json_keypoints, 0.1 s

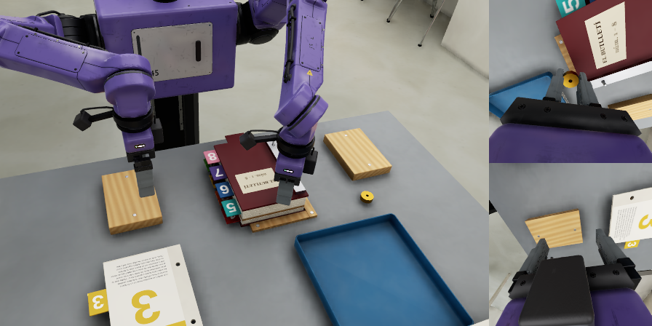R 470 -143 136, 0 0 -100, 100 -1 0, 94. L 569 129 98, -1 0 -100, -84 55 1, 28. Base. Camera 1090 -183 726, -68 28 -68, 33 94 6
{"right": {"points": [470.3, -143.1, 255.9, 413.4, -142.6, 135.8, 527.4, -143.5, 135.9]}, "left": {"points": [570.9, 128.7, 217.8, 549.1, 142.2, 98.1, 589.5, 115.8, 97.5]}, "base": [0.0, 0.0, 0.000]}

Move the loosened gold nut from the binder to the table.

{"right": {"points": [469.9, -143.2, 256.0, 413.1, -142.6, 136.0, 527.1, -143.4, 136.1]}, "left": {"points": [617.0, 88.1, 188.6, 611.1, 96.4, 68.7, 622.6, 80.0, 68.6]}, "base": [-0.1, 0.0, 0.000]}
